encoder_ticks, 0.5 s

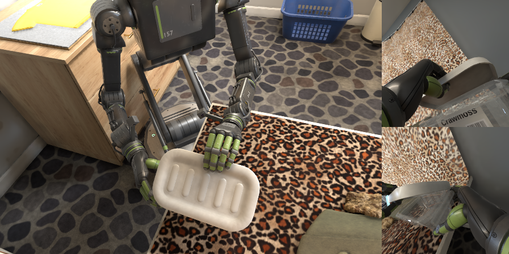R joints -1 16 6 110 37 -29 52, 542 -238 44, 65 70 -30, 76 -63 17, 96, tips 15 -9 124, 21 117 117, 4 93 126, -12 100 122, -28 99 105. L joints 34 -1 -40 79 -19 6 42, 593 -147 143, 67 -68 -30, -22 21 -95, 3, tips 15 -41 121, 21 -57 124, 5 -59 123, -12 -62 121, -28 -62 109. Torso joints 259. Camera 881 -280 676, -61 21 -77, 42 90 -9
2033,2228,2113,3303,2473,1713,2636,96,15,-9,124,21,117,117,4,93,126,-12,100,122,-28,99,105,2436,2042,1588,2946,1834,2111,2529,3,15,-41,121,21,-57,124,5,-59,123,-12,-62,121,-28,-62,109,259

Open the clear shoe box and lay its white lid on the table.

2033,2226,2113,3303,2472,1713,2636,85,14,0,126,22,115,118,4,86,125,-13,100,122,-28,100,105,2478,2001,1602,2908,1966,2131,2390,0,16,-47,119,21,-50,121,5,-56,123,-12,-61,121,-27,-60,109,259
